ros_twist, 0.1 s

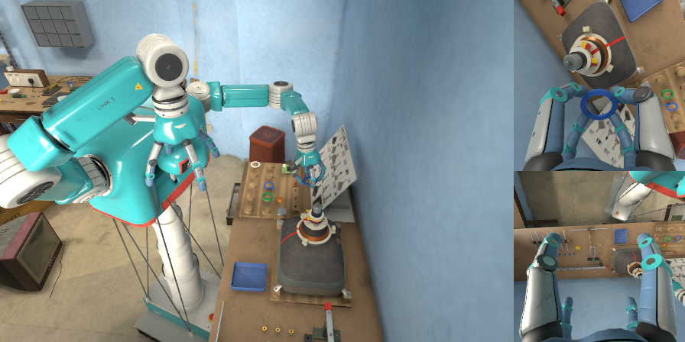R 365 -245 1418, 0 0 -100, 48 88 1, 126, tips 0 -73 123, 72 0 123, 0 72 123, -72 0 123. L 525 189 1092, 20 -6 -98, -83 -54 -14, 47, tips 0 29 123, 30 0 123, 0 -31 123, -30 0 123. Base. Camera 706 -630 1806, -33 70 -63, 91 42 -1

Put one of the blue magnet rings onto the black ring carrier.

right_twist: {linear: {x: 0.000, y: 0.000, z: 0.000}, angular: {x: 0.00, y: 0.00, z: 0.00}}
right_gripper: {position: 0.126}
right_thumb: {thumb_x: 0.000, thumb_y: 0.000, thumb_z: 0.000}
right_index: {index_x: 0.000, index_y: 0.000, index_z: 0.000}
right_middle: {middle_x: 0.000, middle_y: 0.000, middle_z: 0.000}
right_ring: {ring_x: 0.000, ring_y: 0.000, ring_z: 0.000}
left_twist: {linear: {x: 0.105, y: -0.123, z: 0.005}, angular: {x: 0.02, y: -0.04, z: -0.24}}
left_gripper: {position: 0.032}
left_thumb: {thumb_x: 0.000, thumb_y: 0.000, thumb_z: 0.000}
left_index: {index_x: 0.000, index_y: 0.000, index_z: 0.000}
left_middle: {middle_x: 0.000, middle_y: 0.000, middle_z: 0.000}
left_ring: {ring_x: 0.000, ring_y: 0.000, ring_z: 0.000}
cmd_vel: {linear: {x: 0.000, y: 0.000}, angular: {z: 0.00}}
